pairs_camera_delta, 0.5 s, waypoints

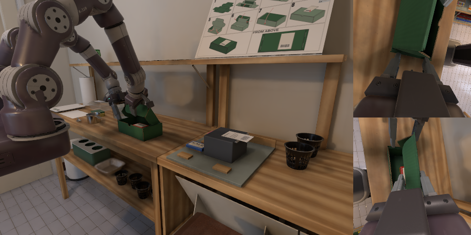R -181 -37 935, -12 53 84, 56 -66 50, 43. L -268 -7 1042, 37 93 -5, -65 22 -72, 60. Base. Camera 1134, -3 -96 -27

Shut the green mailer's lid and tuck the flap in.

R: position x=-19 y=+44 z=-10 rotation rx=-10.5 ry=-2.0 rz=+8.1 grip=-3 | L: position x=+1 y=+3 z=+1 rotation rx=+0.2 ry=-0.1 rz=+0.0 grip=-1
